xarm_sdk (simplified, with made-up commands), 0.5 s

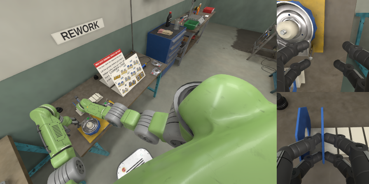R 725 124 113, 67 21 -71, 30 -95 0, 0, tips 18 -7 146, 18 7 146, -18 8 146, -18 -6 146. L 522 224 165, -1 0 -100, -30 95 0, 54, tips 19 40 147, 18 -31 147, -18 -30 147, -18 28 147. Base. Camera 96 -41 856, 49 -35 -80, -57 -82 0
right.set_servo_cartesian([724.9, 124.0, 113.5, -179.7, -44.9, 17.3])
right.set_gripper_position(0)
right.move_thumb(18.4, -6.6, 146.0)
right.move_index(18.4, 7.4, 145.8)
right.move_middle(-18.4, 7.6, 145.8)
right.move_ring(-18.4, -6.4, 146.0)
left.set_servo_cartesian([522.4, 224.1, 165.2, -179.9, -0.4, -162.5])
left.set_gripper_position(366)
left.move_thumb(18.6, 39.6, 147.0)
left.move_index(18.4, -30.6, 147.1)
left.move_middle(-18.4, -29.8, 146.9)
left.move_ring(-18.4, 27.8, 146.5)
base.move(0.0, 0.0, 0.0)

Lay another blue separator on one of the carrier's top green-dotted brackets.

right.set_servo_cartesian([723.9, 124.0, 115.6, -179.7, -45.0, 17.3])
right.move_thumb(18.4, 11.0, 136.5)
right.move_index(18.4, -17.2, 132.3)
right.move_middle(-18.4, -16.6, 132.0)
right.move_ring(-18.4, 18.1, 131.3)
left.set_servo_cartesian([521.8, 222.8, 165.6, -179.9, -0.4, -162.5])
left.set_gripper_position(138)
left.move_thumb(18.6, 18.3, 147.0)
left.move_index(18.4, -18.1, 147.1)
left.move_middle(-18.4, -17.7, 147.0)
left.move_ring(-18.4, 17.4, 146.6)
base.move(-0.1, 0.1, 0.0)
